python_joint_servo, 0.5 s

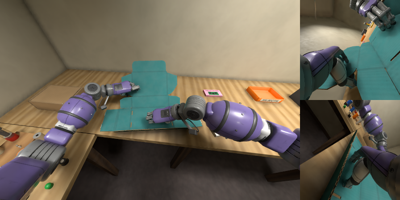R joints 73 48 -69 117 63 -47 -36, 446 -45 17, 38 5 -92, -3 100 4, 73, tips 12 3 124, 20 90 126, 4 92 125, -12 93 121. L joints 59 27 -25 75 103 -53 -98, 622 92 69, 56 -46 -69, 1 84 -55, 25, tips 19 -19 106, 16 -75 108, 6 -44 74, -10 -40 66. Torso joints 439. Base. Head 0 46. Camera 162 0 474, 69 0 -72, 0 -100 0
right.servo_j([1.268, 0.834, -1.205, 2.040, 1.096, -0.823, -0.633])
right.gripper.move(0.073)
right.move_thumb(0.012, 0.003, 0.124)
right.move_index(0.020, 0.090, 0.126)
right.move_middle(0.004, 0.092, 0.125)
right.move_ring(-0.012, 0.093, 0.121)
left.servo_j([1.035, 0.479, -0.435, 1.304, 1.798, -0.925, -1.713])
left.gripper.move(0.025)
left.move_thumb(0.019, -0.019, 0.106)
left.move_index(0.016, -0.075, 0.108)
left.move_middle(0.006, -0.044, 0.074)
left.move_ring(-0.010, -0.040, 0.066)
torso.move(0.439)
base.move(0.000, 0.000, 0.000)
head.move(-0.001, 0.804)

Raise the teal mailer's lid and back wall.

right.servo_j([1.259, 0.829, -1.212, 2.022, 1.094, -0.815, -0.642])
right.move_thumb(0.015, 0.003, 0.125)
right.move_index(0.021, 0.091, 0.126)
right.move_middle(0.004, 0.091, 0.125)
left.servo_j([1.068, 0.524, -0.525, 1.268, 1.641, -0.740, -1.314])
left.gripper.move(0.026)
left.move_thumb(0.017, -0.018, 0.107)
left.move_index(0.016, -0.075, 0.107)
left.move_middle(0.006, -0.044, 0.075)
left.move_ring(-0.010, -0.040, 0.067)
head.move(0.000, 0.804)
